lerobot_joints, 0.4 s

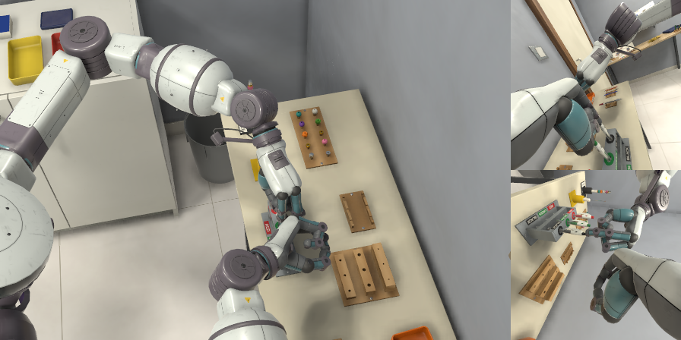R joints 130 50 -90 130 27 -62 8, 759 -77 1002, 84 -29 -46, 36 93 5, 0, tips 24 49 132, 28 66 135, 9 55 85. L joints 132 53 -93 105 -48 45 140, 706 53 963, -3 -35 -94, -20 92 -33, 0, tips 29 -54 100, 26 -60 154, 8 -54 93. Torso joints 280. Base. Camera 416 -693 2241, 17 56 -81, 94 -34 -3
{"right_j1.pos": 130.2, "right_j2.pos": 49.8, "right_j3.pos": -89.9, "right_j4.pos": 130.3, "right_j5.pos": 27.0, "right_j6.pos": -62.4, "right_j7.pos": 8.2, "right_grip.pos": 0, "right_thumb_x.pos": 23.6, "right_thumb_y.pos": 48.8, "right_thumb_z.pos": 132.2, "right_index_x.pos": 27.7, "right_index_y.pos": 65.5, "right_index_z.pos": 135.1, "right_middle_x.pos": 8.9, "right_middle_y.pos": 54.5, "right_middle_z.pos": 85.1, "left_j1.pos": 132.4, "left_j2.pos": 52.6, "left_j3.pos": -92.9, "left_j4.pos": 105.5, "left_j5.pos": -48.4, "left_j6.pos": 44.8, "left_j7.pos": 140.2, "left_grip.pos": 0, "left_thumb_x.pos": 29.3, "left_thumb_y.pos": -53.8, "left_thumb_z.pos": 100.0, "left_index_x.pos": 26.0, "left_index_y.pos": -59.7, "left_index_z.pos": 153.5, "left_middle_x.pos": 8.3, "left_middle_y.pos": -54.3, "left_middle_z.pos": 93.0, "t1.pos": 279.9, "forward.pos": 0.0, "left.pos": 0.0, "turn_left.pos": 0.0}

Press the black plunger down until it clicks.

{"right_j1.pos": 130.1, "right_j2.pos": 49.7, "right_j3.pos": -90.0, "right_j4.pos": 130.0, "right_j5.pos": 27.0, "right_j6.pos": -62.2, "right_j7.pos": 8.1, "right_grip.pos": 0, "right_thumb_x.pos": 24.7, "right_thumb_y.pos": 50.5, "right_thumb_z.pos": 132.4, "right_index_x.pos": 27.8, "right_index_y.pos": 64.3, "right_index_z.pos": 134.3, "right_middle_x.pos": 8.9, "right_middle_y.pos": 54.5, "right_middle_z.pos": 85.2, "left_j1.pos": 131.3, "left_j2.pos": 52.6, "left_j3.pos": -93.2, "left_j4.pos": 105.4, "left_j5.pos": -48.8, "left_j6.pos": 44.3, "left_j7.pos": 139.5, "left_grip.pos": 0, "left_thumb_x.pos": 29.7, "left_thumb_y.pos": -55.0, "left_thumb_z.pos": 99.8, "left_index_x.pos": 25.4, "left_index_y.pos": -60.3, "left_index_z.pos": 153.9, "left_middle_x.pos": 8.0, "left_middle_y.pos": -54.1, "left_middle_z.pos": 93.0, "t1.pos": 279.5, "forward.pos": 0.0, "left.pos": 0.0, "turn_left.pos": 0.0}
